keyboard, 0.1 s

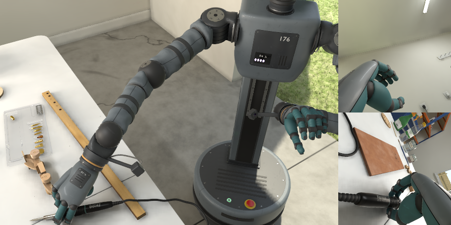R -244 753 467, -39 92 -4, -37 -19 -91, 25, tips 13 25 124, 24 61 125, 6 70 125, -10 43 56, -22 42 51. L 320 607 570, -3 9 -100, 3 100 9, 39, tips 15 -20 124, 21 -74 126, 4 -74 125, -12 -74 121, -28 -76 109. Camera 771, 0 67 74, 100 0 0

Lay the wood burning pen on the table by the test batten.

R> z10 thumb 0 -2 0 index 0 4 0 middle 0 2 0 ring 0 -1 2
